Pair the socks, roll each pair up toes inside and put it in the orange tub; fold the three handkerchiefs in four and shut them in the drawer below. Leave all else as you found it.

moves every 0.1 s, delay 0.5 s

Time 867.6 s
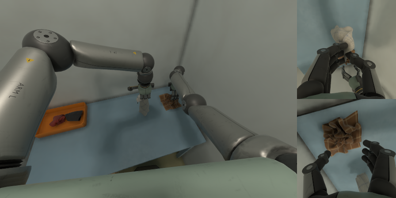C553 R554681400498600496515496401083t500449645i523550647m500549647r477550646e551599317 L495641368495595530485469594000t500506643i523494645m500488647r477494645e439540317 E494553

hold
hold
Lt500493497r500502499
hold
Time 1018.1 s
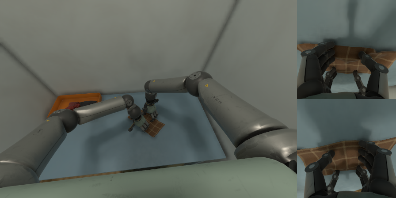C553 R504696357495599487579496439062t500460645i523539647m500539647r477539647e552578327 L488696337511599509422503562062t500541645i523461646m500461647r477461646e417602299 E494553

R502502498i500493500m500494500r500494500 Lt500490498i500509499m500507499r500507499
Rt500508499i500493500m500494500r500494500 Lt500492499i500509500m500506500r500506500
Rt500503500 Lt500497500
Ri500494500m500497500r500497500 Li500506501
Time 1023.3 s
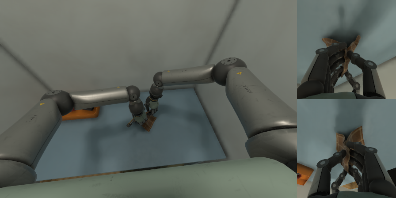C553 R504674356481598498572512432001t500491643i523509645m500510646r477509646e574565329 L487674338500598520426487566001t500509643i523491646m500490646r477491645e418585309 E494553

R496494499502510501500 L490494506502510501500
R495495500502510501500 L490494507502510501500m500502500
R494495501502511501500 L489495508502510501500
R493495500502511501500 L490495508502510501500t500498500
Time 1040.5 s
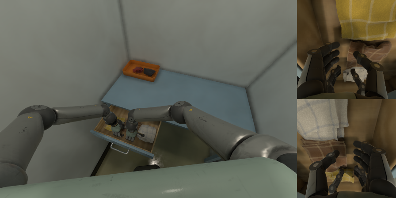C553 R471719327490599507466503406036t500472645i523526647m500526646r477526647e540604311 L448718334515599498534496594036t500527645i523474647m500474646r477474647e401592297 E494553

R511470496 L492470504
R511476497 L492476503
R509482497 L493482502
R505490498 L496490501
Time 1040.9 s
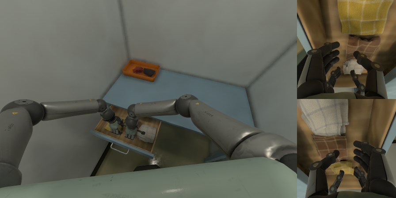C553 R473705327489599507466503406037t500472645i523526647m500526646r477526647e545599316 L447704334515599499534496594036t500528645i523474647m500474646r477474647e396584297 E494553

hold
L501499500
hold
R501499498501500500500
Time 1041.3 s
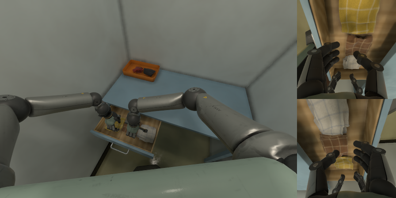C553 R476694326489599507466503406037t500472645i523526647m500526646r477526647e552593320 L444694336515599498534496594036t500528645i523474647m500474646r477474647e390577296 E494553

hold
R504498498t500496500i500504500m500504500r500504500 L503497496502500500500t500497500i500503500m500503500r500503500
R510494497500500499500t500493500i500507500m500507500r500507500 L506495490505499500500t500495500i500505500m500505500r500505500
R516489496500499499500t500490500i500510500m500510500r500510500 L508494483508499501500
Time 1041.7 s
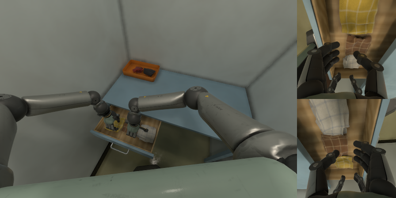C553 R477692326490599507466503406037t500472645i523526647m500526646r477526647e553592321 L442691336515599498534496594036t500528645i523474647m500474646r477474647e389575295 E494553

R522486494500498498500t500488500i500511500m500511500r500511500 L510494476511499501500t500495500i500505500m500505500r500505500
R527485493501497498500t500487500i500512500m500512500r500512500 L511495472513499501500t500495500i500505500m500505500r500505500
R530483494501497498500t500487500i500512500m500512500r500512500 L510496470514499500500t500495500i500505500m500505500r500505500e483503480
R531484496500497497500t500487500i500512500m500512500r500512500 L507498468515499499500t500495500i500505500m500505500r500505500
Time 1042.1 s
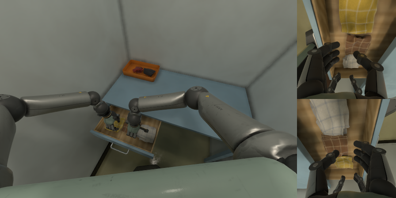C553 R478692325490599508466504406038t500472645i523527647m500527647r477527647e554592321 L443691336515599499534495594036t500527645i523474647m500474646r477474647e388575295 E494553

R531485498500496497500t500487500i500512500m500512500r500512500e521484505 L504501467516499497500t500495500i500505500m500505500r500505500
R530486499500496498500t500487500i500512500m500512500r500512500e520477507 L501504466515499496500t500495500i500505500m500505500r500505500
R528488499500496498500e520478505 L499505467515500496500t500495500i500505500m500505500r500505500e480516455
R528489500500496498500e521485502 L499506468515500496500t500495500i500505500m500505500r500505500e485522452
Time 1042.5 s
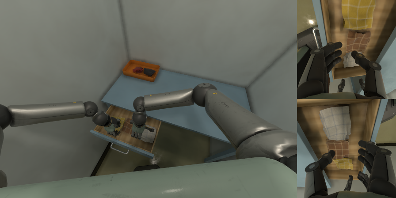C553 R488685323492599508469506405064t500458645i523540647m500541647r477540647e561589323 L447689326514597517533479592023t500521645i523481647m500481646r477481647e381576288 E494553

R528489500500496498500e523488499 L497507469515499496500t500495500i500505500m500505500r500505500e491525454
R528490501500496498500 L496509470514500496500t500495500i500505500m500505500r500505500e497526458
R529490502500495498500 L495511471515500496500t500495500i500505500m500505500r500505500e502527464
R532490502500495498500 L494513470517500496500t500495500i500505500m500505500r500505500
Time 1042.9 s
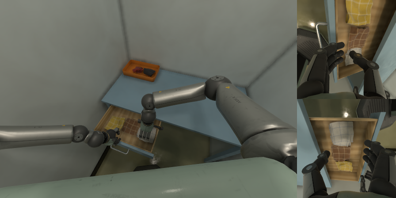C553 R501679323495600508475507403093t500444645i523555647m500555647r477555647e571582325 L449689312518591539530458586012t500516645i523487647m500486646r477486647e372579274 E494553

R533490502500494498500 L494517469517500495500t500498499i500502499m500501499r500502499
R532490502501493498500 L494523469517500495500t500490495i500506497m500506497r500506497
R532491502501493498500 L494527472517500495500t500487494i500507497m500508497r500507497
R532491503500493499500 L496530477516500495500t500494498i500502500m500505499r500502500e527539475
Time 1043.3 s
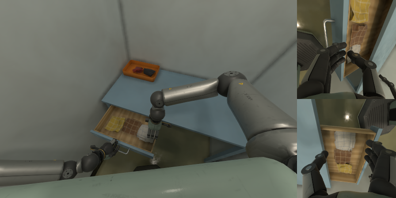C553 R513674324497600508482508402099t500441645i523557647m500557647r477557647e581576326 L447693299522580556526440575001t500510645i523492647m500492647r477492647e368589255 E494553

R531492503500493499500 L499532488514499495500t500499500i500498501m500503499r500498501e531538474
R531494502500494499500 L500534496513499495500e535536475
R526496502500495500500 L502530504510500497500i500498501r500498501e534530482
R521498502500496500500 L502525507507500498500e529523487
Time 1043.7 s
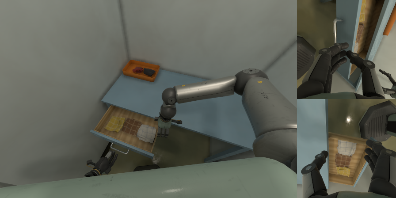C553 R527670325499600509492509401099t500441645i523557647m500557647r477557647e593571323 L444701286527562574521422559000t500507644i523497645m500493646r477497645e372602244 E494553

R515499501 L503516510e519514493
R509499501500499500500 L503508510e508506499
R504499500 L502503506
hold
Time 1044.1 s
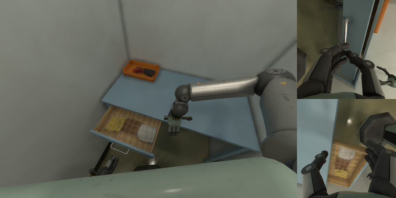C553 R540667326500600509501509400099t500441645i523557647m500557647r477557647e606567318 L443715283531543585514410541000t500507644i523497646m500492647r477497646e386619233 E494553

hold
hold
hold
hold
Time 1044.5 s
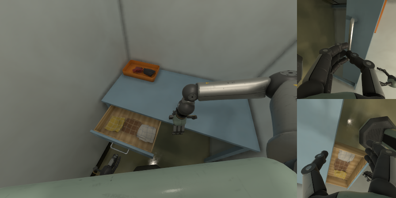C553 R546667327499600509505509401099t500441645i523557647m500557647r477557647e612566313 L445721287532539587513408536000t500507644i523497646m500492647r477496646e395626230 E494553

L499500500
R499499499
hold
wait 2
L502501502m500503499
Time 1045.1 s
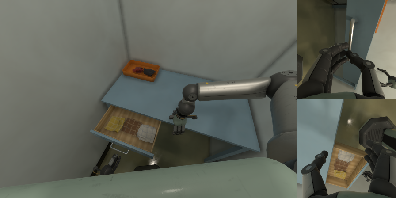C553 R546667327499600509505509401099t500441645i523557647m500557647r477557647e613566313 L445721287532539586513408537000t500507644i523497646m500492647r477496646e395626230 E494553

L503502505
L503501507
L503500508
L503499508
L503499507
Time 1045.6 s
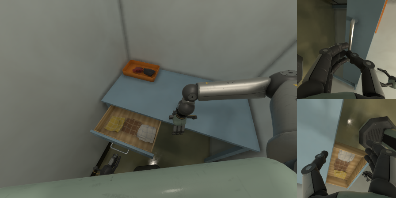C553 R546667327499600509505509401099t500441645i523557647m500557647r477557647e613566313 L445721287532539586513408537000t500507644i523497646m500492647r477496646e395626230 E494553

L503499507
L504499507
L504500508
L504500511t500496498i500502499m500505498r500501499
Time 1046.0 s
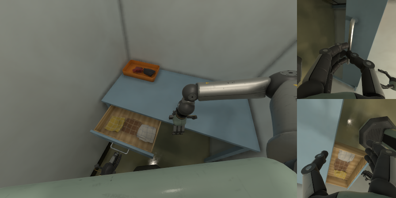C553 R546667327499600509505509401099t500441645i523557647m500557647r477557647e613566313 L446722290532539586513408537000t500507644i523497646m500492647r477496646e396626231 E494553

L506500515501500500500
L507500517
L507500519
R501500500 L508500520
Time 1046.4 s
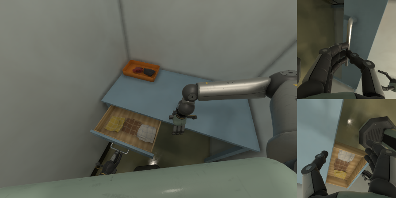C553 R546667327499600509505509401099t500441645i523557647m500557647r477557647e613566313 L447722293532539586513408537000t500507644i523496646m500492647r477496646e396626233 E494553

L508500521
L509500523
L509500524
L510500526
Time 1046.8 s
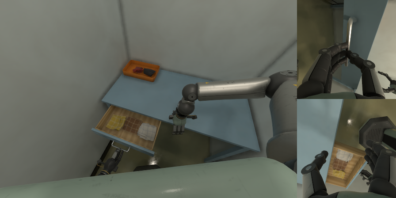C553 R546667328499600509505509401099t500441645i523557647m500557647r477557647e613566314 L448722297531539587513408536000t500507644i523495646m500493647r477496646e397627235 E494553

L510500526
L511500527
L510499526
L511499526
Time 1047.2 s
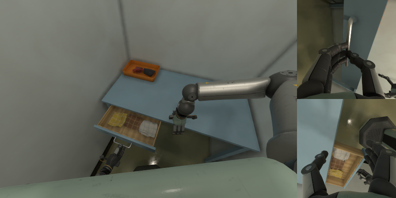C553 R546667328499600509505509401099t500441645i523557647m500557647r477557647e613566314 L451722305531539587513408536000t500507644i523495646m500493647r477496646e398627238 E494553

L511500527
L511500527
L511499526
L511499526
